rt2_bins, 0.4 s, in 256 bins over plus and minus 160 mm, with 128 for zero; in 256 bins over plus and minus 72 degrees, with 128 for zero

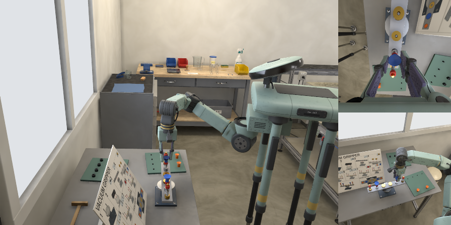R 592 268 174, 0 0 -100, 94 34 0, 29. Base. Camera 345 1440 860, 19 -91 -36, -98 -22 4

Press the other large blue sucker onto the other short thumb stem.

0 128 128 128 128 128 128 170 128 128 128
